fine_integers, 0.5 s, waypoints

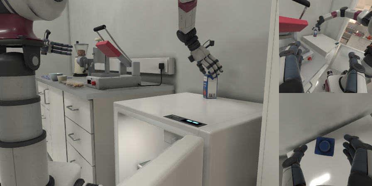R 486 -729 986, 22 -54 -81, -92 -39 1, 101, tips 0 -62 145, 23 57 147, 0 57 147, -23 59 146. L 485 86 1124, -20 -97 -10, -96 18 19, 126, tips 0 76 145, 23 -74 147, 0 -74 147, -23 -74 147. Camera -620 -552 1039, 97 17 -15, 17 -99 -1
48581,-72927,98574,22566,-14823,7138,10062,0,-6159,14520,2303,5745,14668,0,5673,14660,-2303,5872,14646,48486,8552,112442,12290,-12460,8743,12610,0,7575,14485,2303,-7410,14652,0,-7410,14652,-2303,-7410,14652

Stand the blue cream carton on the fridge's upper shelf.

48549,-72696,96031,19613,-13923,9606,8031,0,-5285,14497,2303,4733,14674,0,4685,14668,-2303,4731,14664,48470,8561,112441,12287,-12455,8738,12610,0,7575,14485,2303,-7410,14652,0,-7410,14652,-2303,-7410,14652
